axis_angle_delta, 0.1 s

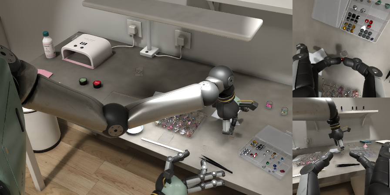R 554 112 104, 81 56 18, 57 -82 -1, 40, tips 0 -30 145, 23 99 133, 0 28 146, -23 99 133. L 758 263 47, 29 1 -96, -64 -74 -21, 2, tips 0 13 128, 23 -89 140, 0 -7 130, -23 -89 140. Camera 283 -529 860, 17 78 -60, 97 -24 -4

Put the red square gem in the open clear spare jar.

right position: 0.0 0.0 -1.0; gripper: 4.1; thumb: 0.0 -0.1 0.0; index: 0.0 0.3 -0.3; middle: 0.0 0.0 0.0; ring: 0.0 0.3 -0.3
left position: 0.0 0.0 0.0; rotation: -0.21 0.79 -0.57 0.1; gripper: 0.0; thumb: 0.0 -0.2 -0.1; index: 0.0 -0.4 -0.3; middle: 0.0 0.3 -0.2; ring: 0.0 0.0 0.0
